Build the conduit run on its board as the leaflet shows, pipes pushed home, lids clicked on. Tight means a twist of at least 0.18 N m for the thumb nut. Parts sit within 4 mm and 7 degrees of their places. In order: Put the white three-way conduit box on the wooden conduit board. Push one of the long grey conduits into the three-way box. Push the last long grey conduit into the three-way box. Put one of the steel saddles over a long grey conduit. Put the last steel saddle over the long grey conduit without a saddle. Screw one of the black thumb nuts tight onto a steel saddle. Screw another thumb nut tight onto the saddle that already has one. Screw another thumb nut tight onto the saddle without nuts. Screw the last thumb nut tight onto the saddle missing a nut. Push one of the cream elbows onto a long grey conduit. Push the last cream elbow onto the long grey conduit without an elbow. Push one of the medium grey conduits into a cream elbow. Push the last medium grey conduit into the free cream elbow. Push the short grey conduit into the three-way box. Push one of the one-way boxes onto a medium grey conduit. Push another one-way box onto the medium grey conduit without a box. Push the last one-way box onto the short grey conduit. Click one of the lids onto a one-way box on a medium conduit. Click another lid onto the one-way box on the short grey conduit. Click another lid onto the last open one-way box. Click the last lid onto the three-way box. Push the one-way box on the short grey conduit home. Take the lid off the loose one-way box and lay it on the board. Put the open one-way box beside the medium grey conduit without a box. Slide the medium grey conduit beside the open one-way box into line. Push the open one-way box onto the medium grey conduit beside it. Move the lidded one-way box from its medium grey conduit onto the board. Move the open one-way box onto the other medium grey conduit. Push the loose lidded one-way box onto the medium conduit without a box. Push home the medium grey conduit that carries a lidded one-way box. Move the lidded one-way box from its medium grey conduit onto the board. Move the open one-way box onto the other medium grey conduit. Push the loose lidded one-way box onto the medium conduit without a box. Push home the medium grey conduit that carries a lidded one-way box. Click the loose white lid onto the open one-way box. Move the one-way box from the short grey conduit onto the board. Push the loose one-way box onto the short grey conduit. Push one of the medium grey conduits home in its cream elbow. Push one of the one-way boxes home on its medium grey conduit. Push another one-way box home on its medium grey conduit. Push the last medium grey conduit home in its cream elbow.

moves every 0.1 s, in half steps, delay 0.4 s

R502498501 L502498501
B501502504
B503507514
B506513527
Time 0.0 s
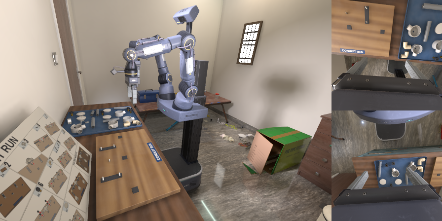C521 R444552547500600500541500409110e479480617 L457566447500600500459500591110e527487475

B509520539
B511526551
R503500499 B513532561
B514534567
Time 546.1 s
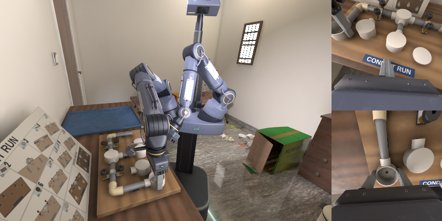C521 R497615355502600500463500593059e474528425 L492615401442572461443499582000e537502456

R512500504
R508500502
hold
hold
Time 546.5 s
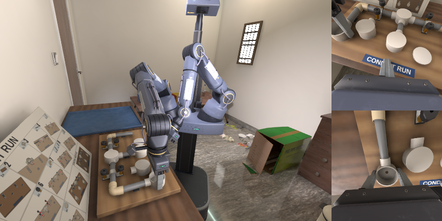C521 R497615356500600500465500593059e475527425 L492615401443572461443499582000e537502456

hold
R500500500
R498500499
R496500498
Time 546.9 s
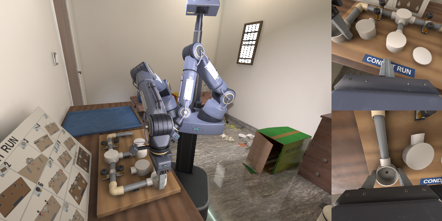C521 R499615356500600500465500594059e476527425 L492615401443572461443499582000e537502456

hold
hold
R500500500
hold
hold
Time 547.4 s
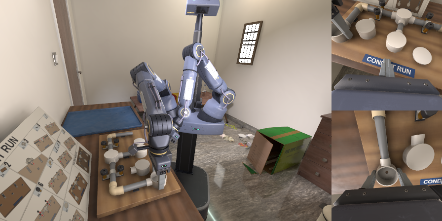C521 R498615356500600500464500593059e476527425 L492615401443572461443499582000e537502456

hold
R502500501500500500510
R502500501500500500508
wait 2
R502484501
R502458501
R493436508499500502506
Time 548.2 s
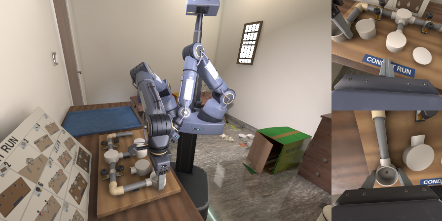C521 R498615356500600500464500593068e475527425 L492615401443572461443499582000e537502456

R479422518e475456530
R460428535500498500500e459450542
R440446552
R438468555
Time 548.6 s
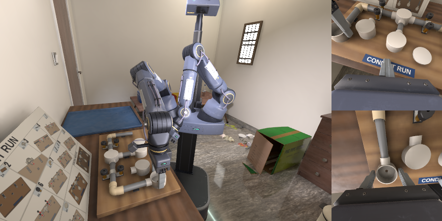C521 R497607356499600500464500593067e475523427 L492615401443572461443499582000e537502456

R450488546503498499500
R468512530
R483538514
R494546506
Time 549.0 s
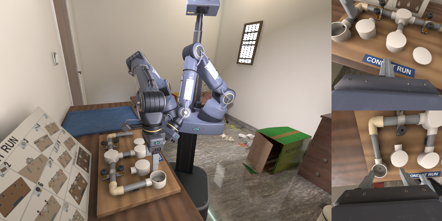C521 R486595366499600499464501593073e465512437 L492615401443572461443499582000e537502456

R501534503
R502518501
R503508499
R503504499
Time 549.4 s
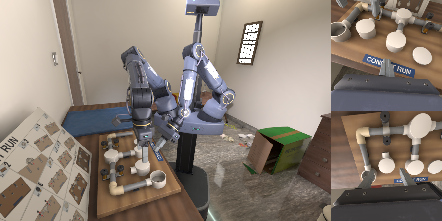C521 R481601370500600500463500593073e462512439 L492615401443572461443499582000e537502456

hold
hold
hold
R503520499
